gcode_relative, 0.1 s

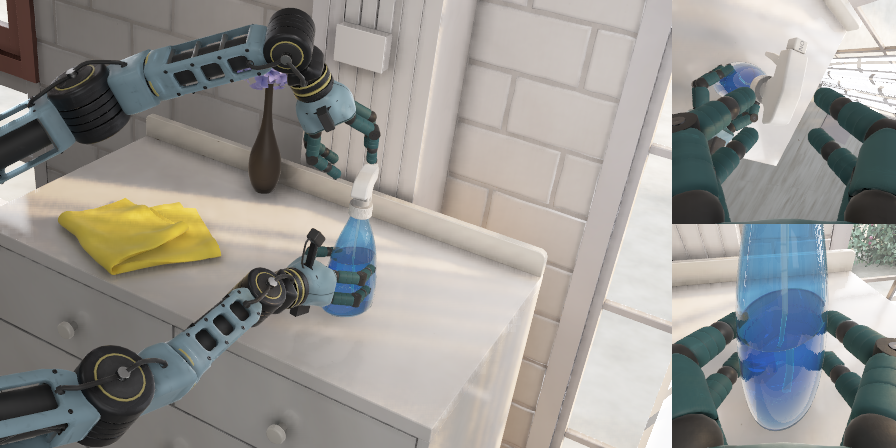R 710 206 75, 81 55 -22, 56 -83 0, 53, tips 19 -33 130, 19 36 131, -19 37 131, -19 -38 131. L 693 208 283, 51 10 -85, 85 -21 49, 43, tips 19 30 131, 19 -29 131, -19 -30 131, -19 28 130. Camera 307 -937 862, 27 82 -50, 96 -26 9

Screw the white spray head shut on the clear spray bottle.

T1 G91 G1 X0.0 Y0.0 Z0.0 A0.0 B0.0 C0.0 S37.7
T2 G91 G1 X-0.2 Y0.5 Z-0.2 A-6.5 B-0.2 C10.3 S43.6
